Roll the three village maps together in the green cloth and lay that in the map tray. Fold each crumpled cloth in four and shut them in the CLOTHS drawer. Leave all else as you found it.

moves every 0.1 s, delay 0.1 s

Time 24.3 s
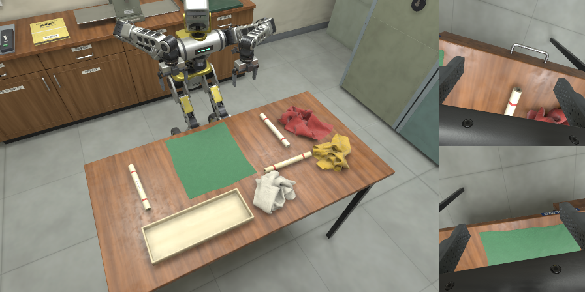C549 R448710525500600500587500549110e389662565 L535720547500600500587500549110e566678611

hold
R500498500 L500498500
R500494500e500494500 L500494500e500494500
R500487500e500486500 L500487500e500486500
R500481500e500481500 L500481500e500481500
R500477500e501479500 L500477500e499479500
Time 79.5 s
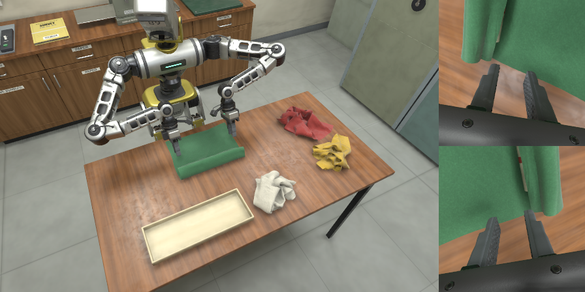C549 R455747449517592465539461416031e380706441 L518747478516592465461539584031e567672534

R485508533515500507500 L485508533515500507500
R485509533514500507500 L484509535515500507500
R486509531513500506500 L485509533513500506500
R486510529511500505500e498503502 L487509530511500505500
R488509524508500504500e499498499 L489509524509500504500
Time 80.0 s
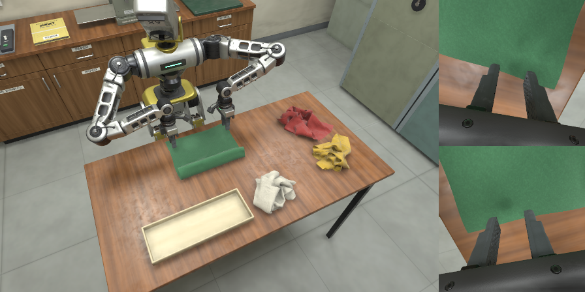C549 R447751466504599491542490410031e380709443 L510751496504599491458510590031e567673535

R491509519506500503500e499500500 L491509519506500503500e499503497
R494510513e498504502 L493510514
R496511510 L495511509
R497512507 L497512507
R498511504 L498511504
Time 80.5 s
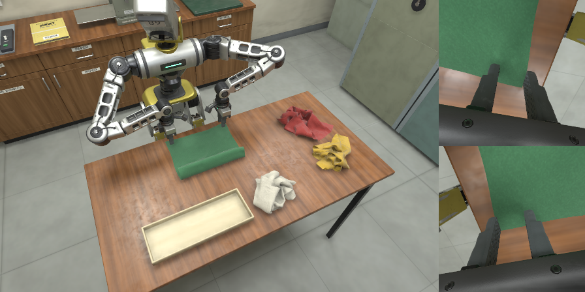C549 R442757476500600500542500409031e379710443 L506757506500600500458500591031e567676534

R499509502 L499509502
R500507501 L500507500
R500505500 L500505500
R500503500 L500503500
R500502500 L500502500
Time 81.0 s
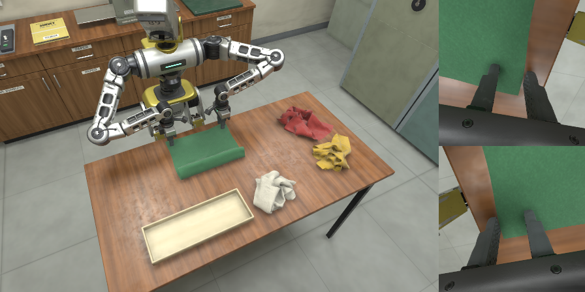C549 R442761477500600500542500409031e378712445 L505761507500600500458500591031e567679533

hold
hold
R500502499500500500496 L501502499500500500496
R500502498500500500490 L501502498501500500490
R501502497 L501502498
R501502497500500500495 L501502498500500500495
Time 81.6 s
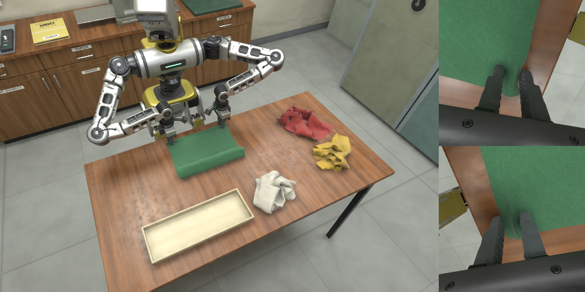C549 R442761477500600500542500409021e378712445 L505761507500600500458500591021e567679533

R501502497 L501502497
R501502497500501500494 L501502498500499500495
R501502496 L502502497
R501502496500500500497 L502502498501500501497
R501502496 L502502497
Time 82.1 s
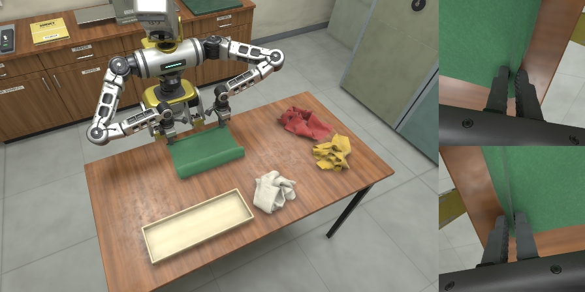C549 R442761476500600500542500409010e377712445 L506761506500600500458501591010e566679533

R501502497500500500495 L502502497500500500500
R501502497 L502502497
R501502497 L502502497
R501502497
hold
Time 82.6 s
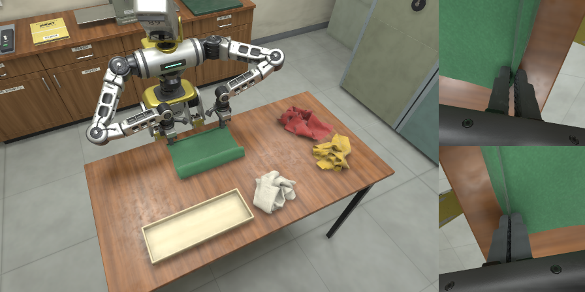C549 R443761475500600501542500409002e377711444 L506761505500600500458500591007e567678533

hold
hold
hold
R501495497 L502494497
R502487496 L503487495
R502480495 L503481494
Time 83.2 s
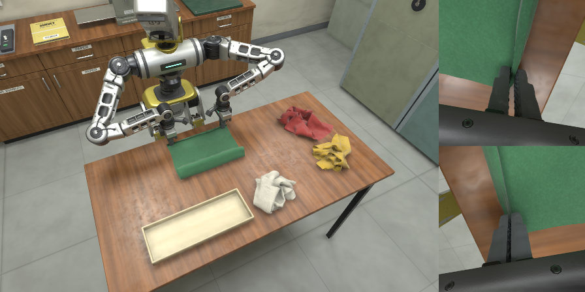C549 R443759474500600501542500409002e377711444 L507759504500600500458500591008e567678533

R502478494 L503478493
R504477493 L504476491e500482502
R505476490 L505476490e499483502
R506475487e507478489 L506476487
R506475486e506473488 L507475485
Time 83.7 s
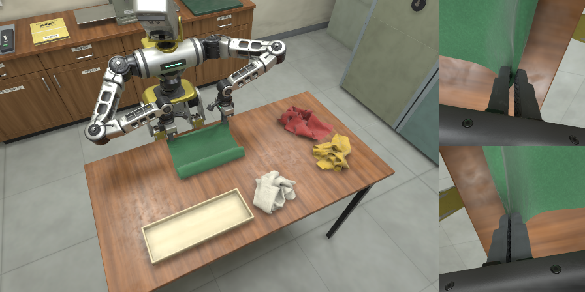C549 R445747470500600501542500409002e380705441 L509747499500600500458500591008e567670535

R507475485e505473490 L507475485
R507477485e504474492 L506477486
R506482488e502480494 L506482488
R504487491e502488497 L505487491
R502492495e502496499 L502493495
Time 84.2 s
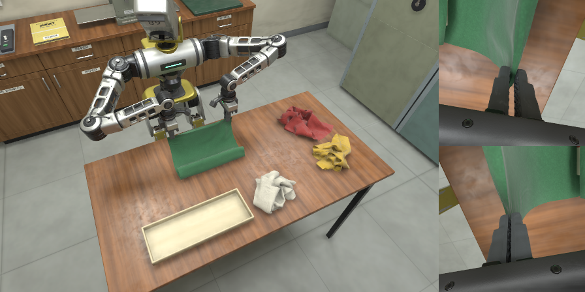C549 R449735462500600501542500409002e382691435 L512735492500600500458500591008e567664536

hold
L500500500
hold
hold
hold
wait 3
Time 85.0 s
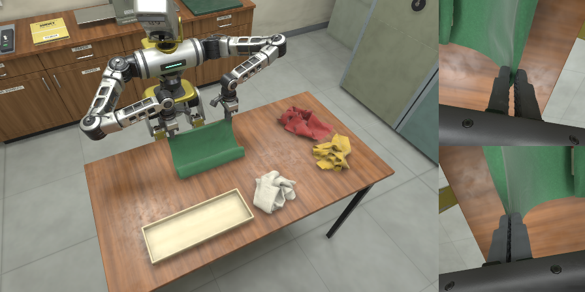C549 R449733462500600500542500409002e383690435 L513734491500600500458500591008e566663536

R505490489 L505489490
R510479478e504479496 L510479479
R513475472e507473496 L513476472
R514477470e508480497 L514477469
R514483468 L515483468
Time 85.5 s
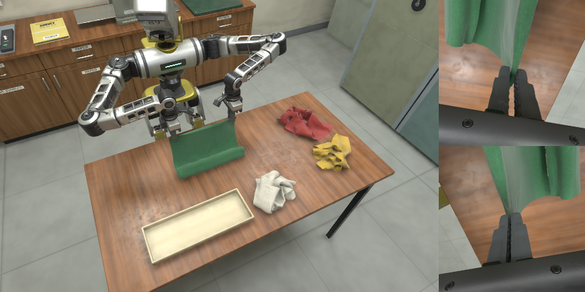C549 R453725452500600501542500409002e384683434 L517725481500600500458500591008e565660535

R514489468499500500500 L515490469
R514493469 L514494469
R514496470 L514496470
R513500472 L513499472
R512503475 L512503475
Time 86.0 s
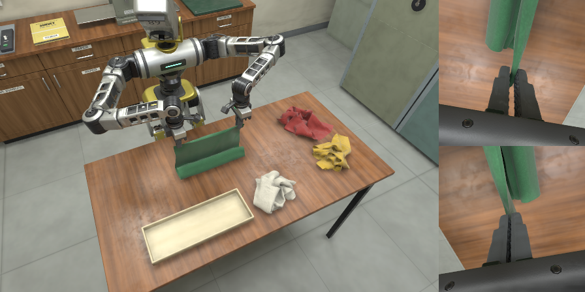C549 R461720435500600500542500409002e390679433 L525720464500600500458499591008e562658527

R511506476 L511506477
R510508478 L510508478e493501486
R509510479 L510509479
R509511480 L509510480
R509512481 L509512481
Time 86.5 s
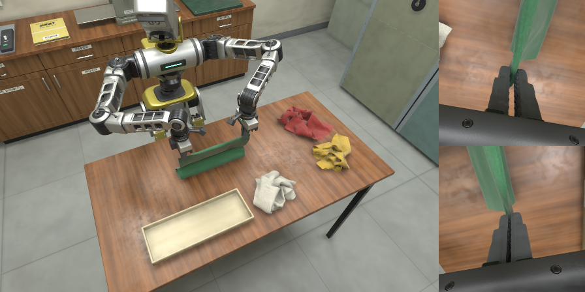C549 R467724422500600500542500409002e396680433 L531724452500600500458499591008e559660519

R508514483 L508514482
R507516484 L508517484
R507519484 L508519485
R507520486 L507520486
R506521488 L505521488
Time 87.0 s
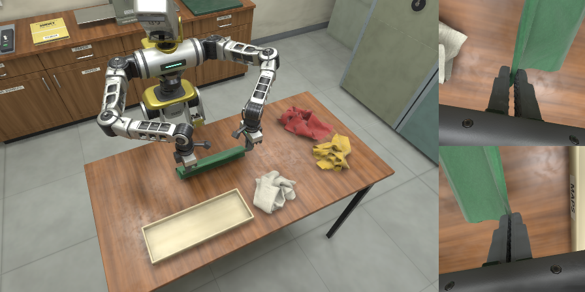C549 R471733413500600500542500409002e402683433 L535733443500600500458500591008e555665511

R504523489 L504523490
R504525491 L504525491
R503525493 L504525493
R502523495 L503523495
R501521499 L500521499
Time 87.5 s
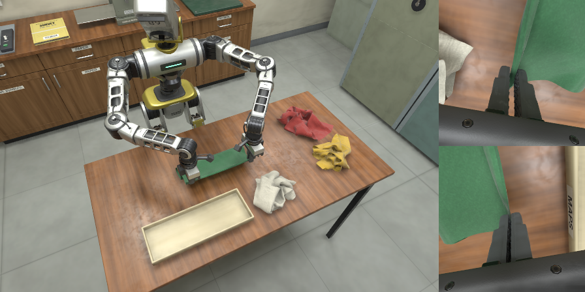C549 R474746408500600500542500409002e406688435 L537746438500600500458500591008e552672506

R499518502 L499518502
R498516505 L498516504
R497515506 L498515505
R497512505 L498513506
R498509504 L498509505
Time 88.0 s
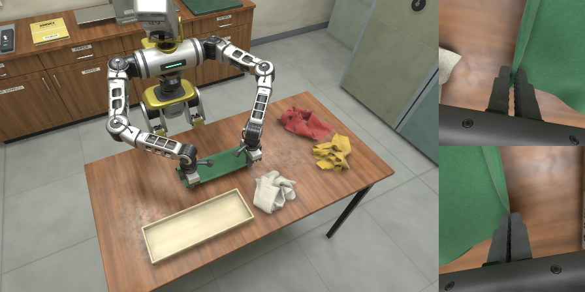C549 R473756410500600500542500409002e406693436 L536756439500600500458500591008e552677506

R499505502 L499504502
hold
hold
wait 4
R501502498500500500512 L501502499500500500506
R502503497500500500520 L502504497500500500514
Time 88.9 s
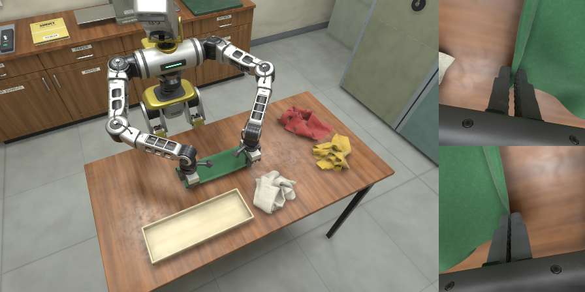C549 R472758411500600500542500409002e405694436 L536757440500600500458500591008e552678506

R502502497 L502503496
R501500497500500500508 L501500497500500500508
R501498497 L501498498
R501495499500500500510 L501495499500500500505
R501486501 L502487500
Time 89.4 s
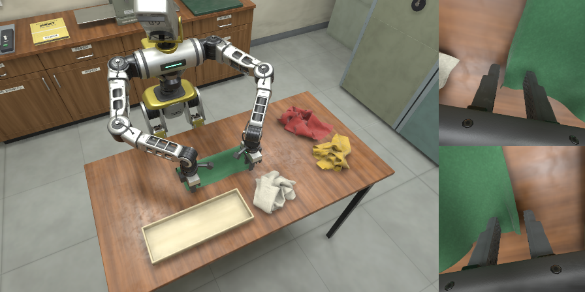C549 R473758409500600500542500409040e407694436 L537758438500600500458500591035e551679505

R500475502500500500510 L503478502500500500505
R501469504 L504470503
R502470507500500500510 L506467505500500500504e506479508
R505478512 L509470508500502500500
R509487518500500500510 L513474511500505500504
